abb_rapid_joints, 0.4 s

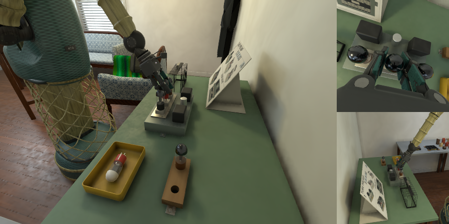R joints 139 -15 15 105 -10 3 12, 811 65 132, 52 20 -83, 34 -94 0, 33. Torso joints 576. Camera 1201 -476 440, -48 69 -54, 82 57 0
MoveAbsJ [138.7,-15.4,15.1,105.1,-10.0,2.7,11.9], vmax, fine, tool0;
g_MoveTo 33.3;
Set_torso [575.8];

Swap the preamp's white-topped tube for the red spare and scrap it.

MoveAbsJ [136.9,-16.5,14.2,104.7,-9.7,4.1,11.9], vmax, fine, tool0;
g_MoveTo 0.2;
